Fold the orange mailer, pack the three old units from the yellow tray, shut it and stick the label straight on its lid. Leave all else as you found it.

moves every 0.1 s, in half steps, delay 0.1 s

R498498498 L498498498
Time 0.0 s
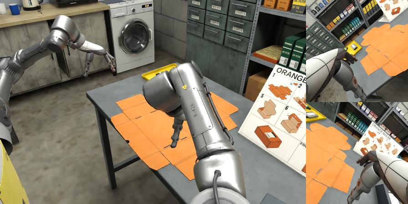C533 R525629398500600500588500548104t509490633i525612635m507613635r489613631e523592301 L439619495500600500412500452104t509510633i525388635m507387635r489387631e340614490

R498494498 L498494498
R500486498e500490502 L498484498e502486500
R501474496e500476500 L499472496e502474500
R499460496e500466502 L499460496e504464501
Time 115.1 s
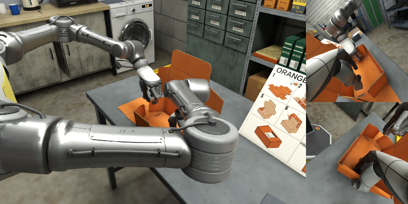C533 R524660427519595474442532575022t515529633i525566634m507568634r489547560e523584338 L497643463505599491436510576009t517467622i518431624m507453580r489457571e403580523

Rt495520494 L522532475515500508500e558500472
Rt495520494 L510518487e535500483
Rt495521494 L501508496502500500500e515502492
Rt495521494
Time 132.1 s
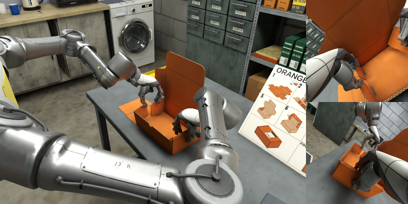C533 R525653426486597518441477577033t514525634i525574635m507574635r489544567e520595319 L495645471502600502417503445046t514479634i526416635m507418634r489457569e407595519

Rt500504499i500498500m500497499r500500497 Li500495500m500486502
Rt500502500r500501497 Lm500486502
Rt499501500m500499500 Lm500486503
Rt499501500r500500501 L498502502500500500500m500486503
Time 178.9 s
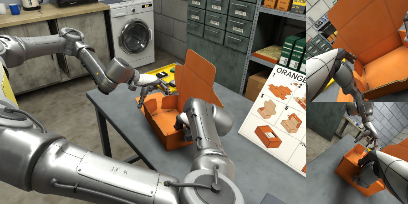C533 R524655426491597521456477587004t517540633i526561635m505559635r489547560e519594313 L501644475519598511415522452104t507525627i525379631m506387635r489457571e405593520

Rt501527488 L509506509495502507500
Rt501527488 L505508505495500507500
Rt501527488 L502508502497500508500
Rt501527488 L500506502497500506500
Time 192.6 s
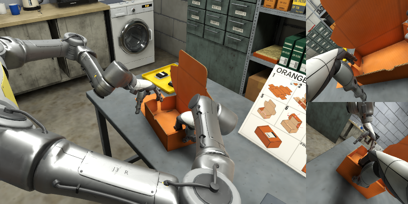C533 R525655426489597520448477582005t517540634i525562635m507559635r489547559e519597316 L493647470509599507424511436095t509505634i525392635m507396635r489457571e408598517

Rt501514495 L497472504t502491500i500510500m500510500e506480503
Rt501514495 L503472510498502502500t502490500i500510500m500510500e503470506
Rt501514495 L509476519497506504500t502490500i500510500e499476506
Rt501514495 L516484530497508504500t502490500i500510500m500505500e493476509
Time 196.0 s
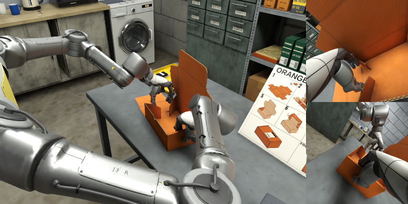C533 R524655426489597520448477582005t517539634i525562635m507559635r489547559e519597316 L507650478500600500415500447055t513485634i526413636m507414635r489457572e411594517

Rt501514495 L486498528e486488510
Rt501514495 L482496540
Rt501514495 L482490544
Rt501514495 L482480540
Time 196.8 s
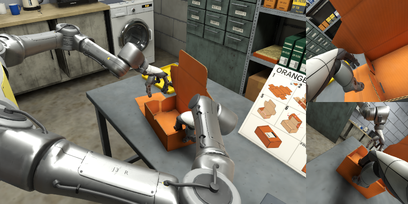C533 R524655426489597520448477582005t517539634i525562635m507559635r489547559e519597316 L501642491501600500415500447055t513485634i526413636m507414635r489457572e400587523

Rt501514495 L495486509
Rt501514495 L497496504
Rt501514495
Rt501514495
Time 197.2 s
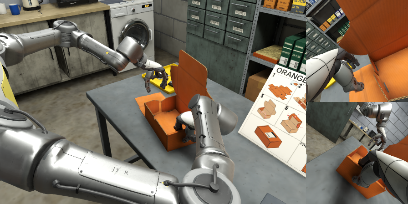C533 R524655426489597520448477582005t517539634i525562635m507559635r489547559e519597316 L501640493501600500415500447055t513485634i526413636m507414635r489457572e400586524

Rt501514495
Rt501514495 L500504500
Rt501514495 L501510496500502500500
Rt501514495 L501520490500504500500
Rt501514495 L504528484500506500500
Rt501514495 L507534481500508500500e517514490
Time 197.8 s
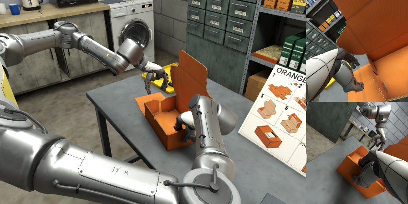C533 R524655426489597520448477582005t517539634i525562635m507559635r489547559e519597316 L501642491500600500414500448055t513485634i526413636m507414635r489457572e400587523

Rt501514495 L507532481500506500500
Rt501514495 L504526486500504500500
Rt501514495 L501520490500504500500
Rt501514495 L503512490
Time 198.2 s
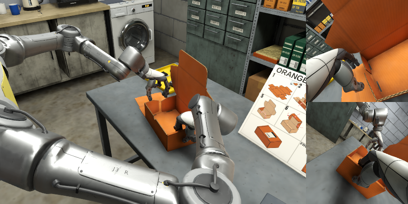C533 R524655426489597520448477582005t517539634i525562635m507559635r489547559e519597316 L502648487500600500412500452055t513485634i526413636m507414635r489457572e402590522

Rt501514495 L504506488
Rt501514495 L506502483
Rt501514495 L509500475
Rt501514495 L510500471
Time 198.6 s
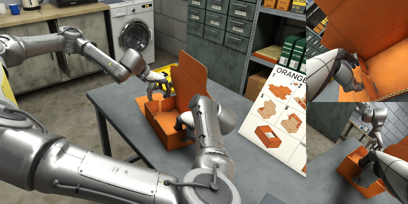C533 R524655426489597520448477582005t517539634i525562635m507559635r489547559e519597316 L504649483500600500412500453055t513485634i526414636m507414635r489457572e405592520

Rt501514495 L510500471
Rt501514495 L510500469
Rt501514495 L510500469
Rt501514495 L510500469
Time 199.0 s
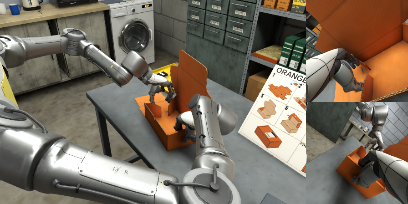C533 R524655426489597520448477582005t517539634i525562635m507559635r489547559e519597316 L506649477500600500412500453055t513485634i526413636m507414635r489457572e410593517

Rt501514495 L510500469
Rt501514495 L508500473e526496485
Rt501514495 L505500480e520498489
Rt501514495 L501500490e513500492
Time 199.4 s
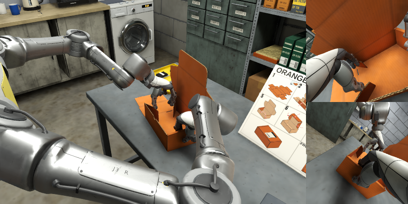C533 R524655426489597520448477582005t517540634i525562635m507559635r489547559e519597316 L508649471500600500412500453055t513485634i526414636m507414635r489457572e414593515

Rt501514495
Rt501514495
Rt501514495
Rt501514495 L497500508
Rt501514495 L494500517
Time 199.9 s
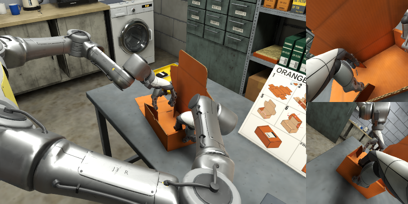C533 R524655426489597520448477582005t517539634i525562635m507559635r489547559e519597316 L508649471500600500412500453055t513485634i526414636m507414635r489457572e414593515

Rt501514495 L488500531
Rt501514495 L484502544i499499499
Rt501514495 L481502550
Rt501514495 L481500552
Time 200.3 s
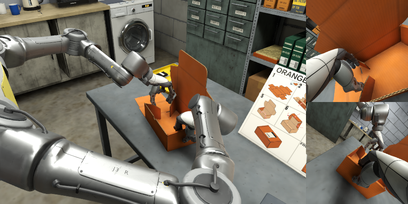C533 R524655426489597520448477582005t517539634i525562635m507559635r489547559e519597316 L505649479500600500412500453055t513485634i525413635m507414635r489457572e408593519

Rt501514495 L481492550i500500501
Rt501514495 L482486546i501500501e474478517
Rt501514495 L482478542
Rt501514495 L485468536
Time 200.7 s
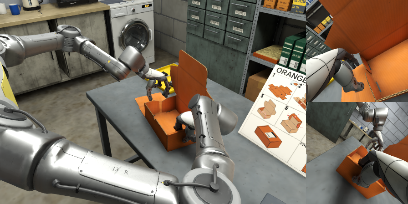C533 R524655426489597520448477582005t517539634i525562635m507559635r489547559e519597316 L502646489500600500412500453056t513485634i526413636m507414635r489457572e401589523

Rt501514495 L486470528
Rt501514495 L489476521
Rt501514495 L494486513
Rt501514495
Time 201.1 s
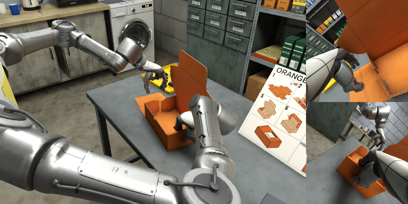C533 R524655426489597520448477582005t517539634i525562635m507559635r489547559e519597316 L500641494500600500412500453056t513485634i526413636m507414635r489457572e397585525

Rt501514495
Rt501514495
Rt501514495
Rt501514495
Rt501514495
Rt501514495 L500502502
Rt501514495
Rt501514495
Rt501514495
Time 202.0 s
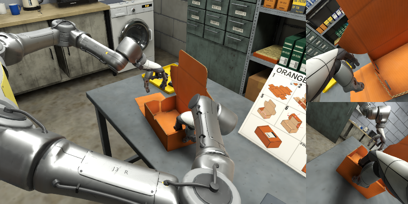C533 R524655426489597520448477582004t517540633i526562635m507559634r489547559e519597316 L500641494500600500412500453056t513485634i526413636m507414635r489457572e397585525

Rt501514495
Rt502519492i498490496m499492495
Rt503527488i498486495m499488493
R494518497t503527488
R494514497t503527488i498485495m499487494
R494512497t503527488
R495508495t503527488
R495504495t503528488i497486494m499488493
R494502497t503528488
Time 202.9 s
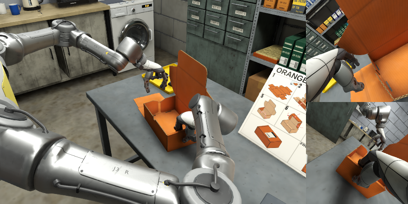C533 R524655426488597520448477582004t517540633i526561635m507559635r489547559e519597316 L500641494500600500412500453056t513485634i526413636m507414635r489457572e397585525

Rt503528487
Rt503528487
Rt503528487
Rt503528487
Rt503528487
Rt503528487
Rt503528487
Rt503528487
Rt503528487
Rt503528487
Rt503528487
Rt503528487
Rt503528487 Lt499504501i498495501m500507497
Rt503528487 Lt498512501i496488501m499527483
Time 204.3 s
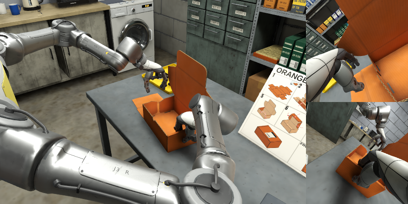C533 R524655425488597519448477582004t517540633i526561635m507559635r489547559e519597316 L500641494500600500412500453056t513485634i526413636m507414635r489457572e397585525

Rt503528487 Lt497515501i493480500m499536463
Rt503528487 Lt497516499i494482498m500526456
Rt503528487 Lt498513497i495489497m501511467
Rt503528487 Lt499508498
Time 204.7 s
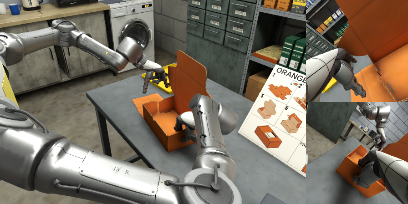C533 R524655425488597519448477582004t517540633i526561635m507559635r489547559e519597316 L500641494500600500412500453068t509506634i518391635m506452586r489457572e397585525

Rt503528487 Lm501501494
Rt503528487
Rt503528487 L498500502500502498500t501495501i500501501m500500499
R496502501498502502500t503528487 L495500503500508498500t501492501i499505501
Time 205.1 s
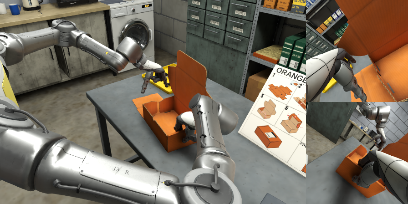C533 R524655425488597519448477582004t517540633i526561635m507559635r489547559e519597316 L500641494500600500412500453072t509510633i517390635m507453580r489457572e397585525

R496504501t503528487 L493500505501516496500t502490500i500509500
R496506499500504502500t502528487 L493500509499524492500t502490500i500510500
R494508499500506502500t502528487 L492502513499530490500t502490499i500509499
R494508499498506502500t502528487 L490502515499534490500t502490496i500509496
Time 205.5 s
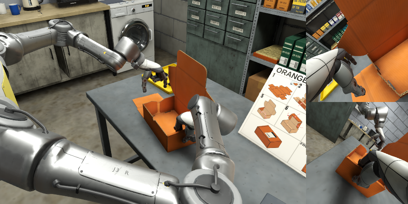C533 R524655425489597520450477583004t517539633i526561635m507559634r489547559e519597315 L500641495504600500406504466053t511497634i516402636m507453580r489457572e393585526

R496510499497506504500t502528488 L490502515499536490500t502490492i500510492
R496512497499508504500t502528488 L490502515499536490500t502491490i500510490e473486508
R496514497499508504500t502529487 L490504515499536490500t502493493i500506494
R496516497497506504500t502529487i497488495 L492504513499536490500t500498500i500502500m500500499r500500499
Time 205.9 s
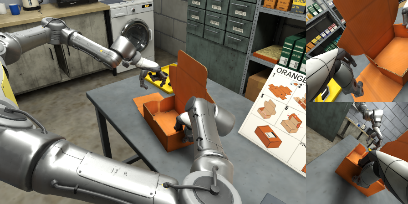C533 R524655425490597521454477586004t517539633i525560635m507559634r489547560e519596314 L498642498511599498401511491032t514483624i516416626m507453580r489457572e385584528

R494518497497506504500t502529487 L492502515499536490500t499503502i500499500m500499500
R494520497497508504500t502529487m499487493 L492502515499536492500t500501499i500503498
R494522497497508504500t503528487i498487494m499488493e499502496 L492502515499536492500t501497497
R494522497497506504500t503528487 L492504515499536490500t500498500i500501500
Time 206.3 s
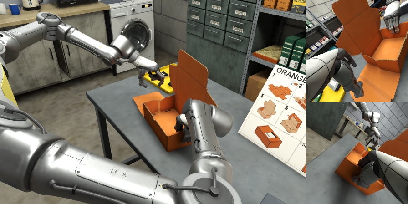C533 R524655425492597521457478588004t517539633i524560635m506559635r489547560e518596312 L497642500517598495403518518032t514483624i516418624m507452580r489457571e380579530

R494524497497504506500t503529488i498488495 L491504519499536490500t501494499i501505498m500501498r500500499
Rt503529487 L491504521501536494500t500500499i500501499m500501500r500500501e517470496
Rt503529487 L491506519503536496500t500500498r500500501
R494524499497502506500t503529487 L488512516500538498500t500500499m500500501
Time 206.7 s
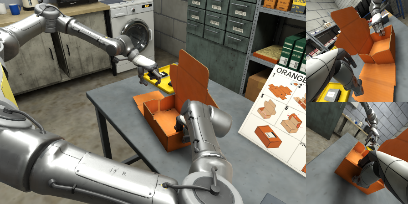C533 R524655425492597521459478588004t517539633i525559634m506559634r489547559e519595312 L495643505521597490414524546027t515480622i517420623m507453580r489457571e381572530

Rt503529487 L483514518500538500500t500499500
Rt503529487 L483514518500538502500
Rt503529487 L485516520500538502500
Rt503529487 L485516520500540502500
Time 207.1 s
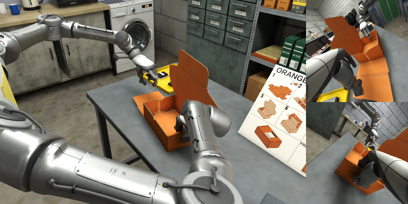C533 R524655425492597521459478588004t517539634i525559634m506559634r489547560e519595312 L492646508518597484430524567027t515479622i517420623m507453580r489457572e383582529

Rt503529487 L485516520500540502500e542522488
Rt503529487 L487516522502538502500
Rt503529487 L487520520502534502500
Rt503529487 L488534516502528502500
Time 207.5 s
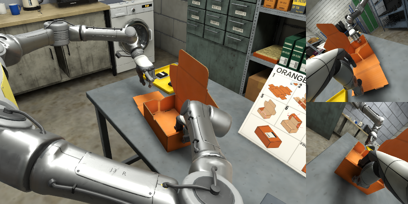C533 R524655425492597521459478588004t517539634i525559634m506559634r489547560e519595312 L489649512513597480451523584027t515479622i517420623m507453580r489457572e391587526

Rt503529487 L492546511500522502500
Rt503529487 L495546507500512502500
Rt503529487 L497538504502504502500
Rt503529487 L498522502
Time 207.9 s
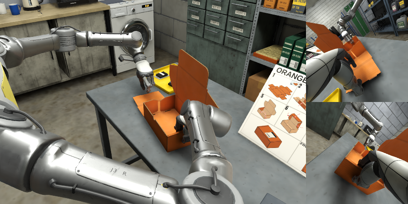C533 R524655425492597521459478588004t517539634i525559634m506559634r489547560e519595312 L488657514510597479460523589027t515479622i517420623m507453580r489457572e396592524

Rt503529487
Rt503529487
Rt503529487 L500500502
Rt503529487
Rt503529487
Rt503529487 L502508502
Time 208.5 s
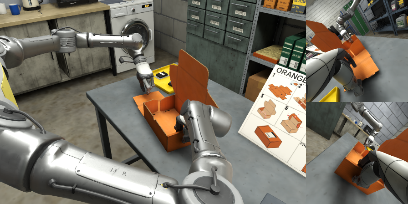C533 R524655425492597521459478588004t517539634i525559634m506559634r489547560e519595312 L488659514510597480460522589027t515479622i517420623m507453580r489457572e396593524

Rt503529487 L504516503500502500500
Rt503529487 L504524501
Rt503529487 L504528501500502500500
Rt503529487 L502526500
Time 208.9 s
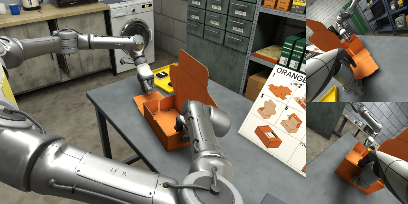C533 R524655425492597521459478588004t517539634i525559634m506559634r489547560e519595312 L488662514509597480461522589027t515479622i517420623m507453580r489457572e399596522

Rt503529487 L502518502
Rt503529487 L500510500
Rt503529487 L501504496
Rt503529487 L503502492e508496497
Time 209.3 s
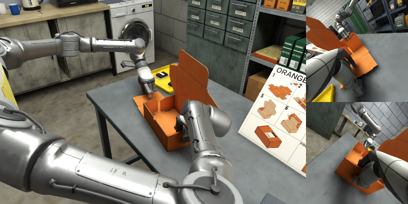C533 R524655425492597521459478588004t517539634i525559634m506559634r489547560e519595312 L489665514509597479461522589026t515479622i517420623m507453580r489457572e400598521

Rt503529487 L506502489e508494497
Rt503529487 L504502488
Rt503529487 L503500490
Rt503529487 L503496492
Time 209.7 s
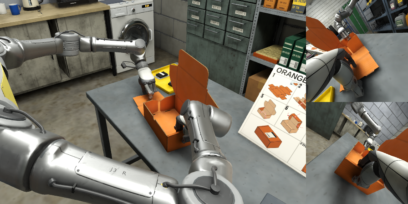C533 R524655425492597521459478588004t517539634i525559634m506559634r489547560e519594312 L490665512509598480461522589030t514482622i517420623m507453580r489457572e400597521

Rt503529487 L503488494t501496500
Rt503529487 L503480494t501494500
Rt503529487 L503474494t501492499
Rt503529487 L503472494494500497500t502491499
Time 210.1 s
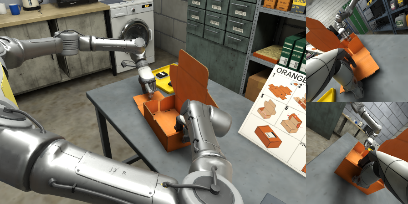C533 R524655425492597521459478588004t517539634i525559634m506558634r489547560e519594312 L490663511509598480461522589032t514485623i517420623m507453580r489457572e400595522

Rt503529487 L503472492492500497500t502490499
Rt503529487 L503474490490502497500t502490499
Rt503529487 L503472494489500494500
Rt503529488 L503474494489500494500t500498500
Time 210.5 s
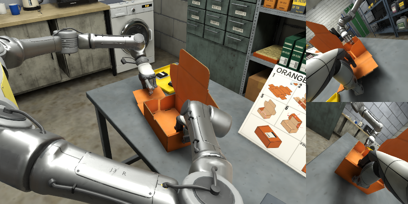C533 R524655425492597521459478588004t517539633i525559634m506559634r489547559e518594312 L491656509511596475462528588022t516475622i517420623m507453580r489457572e398594523

R494522499t503529488 L501476494489500494500t500500501
Rt503529488 L503478492488500496500t500501500e506494499
Rt503529487 L503478490488500496500t500502500
Rt503529487 L505480491489500494500t500502500
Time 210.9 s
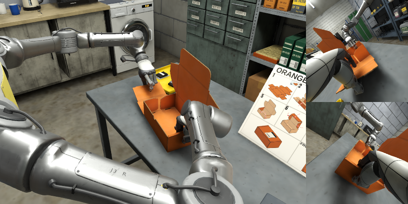C533 R524655425492597521459477589004t517539634i525559634m506558634r489547559e518595312 L491651508514594468463535586023t515475622i517420623m507453580r489457572e398594523

Rt503529487 L503484492489500494500t500502500
Rt503529487 L497490504
Rt503529487 L492498515500500500500t500501500
Rt503529487 L489514525504500503500
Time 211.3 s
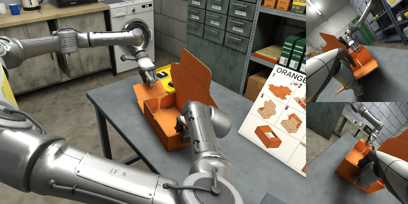C533 R524655425492597521459477589004t517539634i525559634m506558634r489547558e518595312 L492647506517591462464542583026t515479622i517420623m507453580r489457572e398594523

Rt503529487 L488532527506500503500
Rt503529487 L488546527508500503500
Rt503529487 L489552523508500503500
Rt503529487 L491550519506500503500
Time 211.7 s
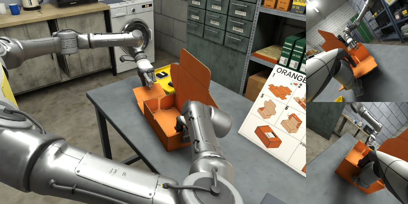C533 R524655425492597521459478589004t517539634i525559634m506558634r489547559e518595312 L490654512516593466463538585027t515479622i517420623m507453580r489457572e399597522

Rt503529487 L494544515506500503500e519508491
Rt503529487 L497536510
Rt503529487 L499526504
Rt503529487 L501516496498500500500
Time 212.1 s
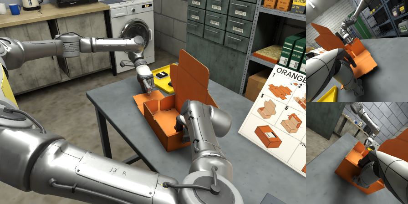C533 R524655425492597521459478588004t517539634i525559634m506558634r489547559e519594312 L489663515514594468463535586027t515479622i517420623m507453580r489457572e401599520

Rt503529487 L503504490496500497500
Rt503529487 L506498485490500497500
Rt503529487 L507496481487500494500
Rt503529488 L509488479485500494500
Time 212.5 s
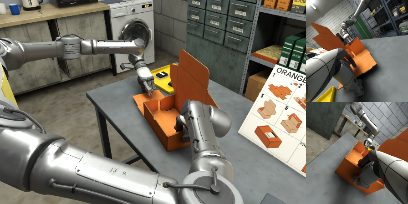C533 R524655425492597521459478588004t517539634i525559634m506559634r489547559e519594312 L490664512516592464464540584027t515479622i517420623m507453580r489457572e402602519

Rt503529487 L506476483485500494500
Rt503529487 L506468485489500494500
Rt503529487 L506466485494500497500
Rt503529487 L506464485500500500500
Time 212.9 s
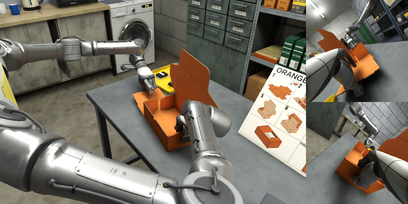C533 R524655425492597521459478589004t517539634i525559634m506558634r489547559e518594312 L492658507519588456465548580027t515479622i517420623m507453580r489457572e401602520

Rt503529487 L507464481506500503500e494472511
Rt503529487 L509466477510500503500e496464512
Rt503529487 L512468473513500506500e499466508
Rt503529487 L512474473515500506500t500498500e501466506
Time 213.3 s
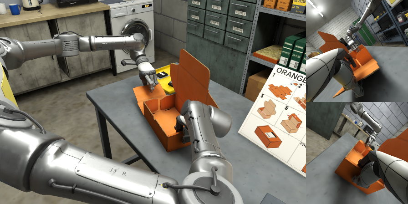C533 R524655425492597521459478589004t517539634i525559634m506558634r489547559e518594312 L493650503518590461464543583028t514481622i517420623m507453580r489457572e399595522

Rt503529487 L509482479513500506500t501497500e506474503
Rt503529487 L506490487510500503500
Rt503529487 L501498494
Rt503529487 Lt501497500
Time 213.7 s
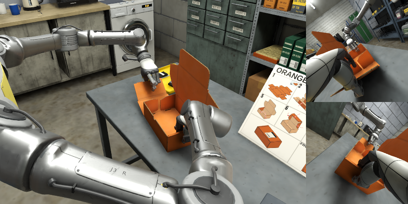C533 R524655425492597521459478589004t517539634i525559634m506558634r489547559e519594312 L495647500514594469463535586028t515481622i517420623m507453580r489457572e399591523

Rt503529487 L500502500t501496500
Rt503529487 Lt500498500
Rt503529487 L500500500500500502500t500501500i500504500
Rt503529487 L500500500504500503500
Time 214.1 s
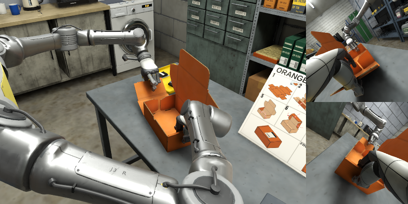C533 R524655425492597521459478589004t517539634i525559634m506558634r489547559e518594312 L495647500514594469463534586027t515479622i517420623m507453580r489457572e399591523

Rt503529487 L502500502508500503500i501505500
Rt503529487 L502498502510500503500i501505500
Rt503529487 L502496502511500506500
Rt503529487 L504494503511500506500i500504500
